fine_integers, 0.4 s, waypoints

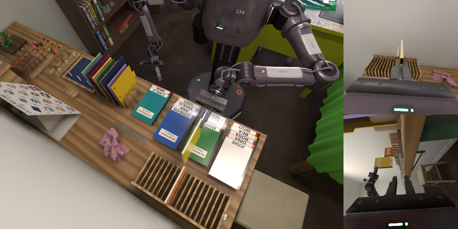R 342 -315 13, 78 62 0, 0 1 -100, 20. L 653 41 286, 97 -11 -21, -11 -99 0, 6. Base. Camera 929 99 950, -37 -23 -90, -40 92 -8
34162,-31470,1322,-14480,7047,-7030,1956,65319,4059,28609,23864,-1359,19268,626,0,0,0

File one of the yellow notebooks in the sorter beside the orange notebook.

34166,-31474,1321,-14478,7046,-7029,1957,68788,3453,28446,23797,-1368,19368,31,4,7,2
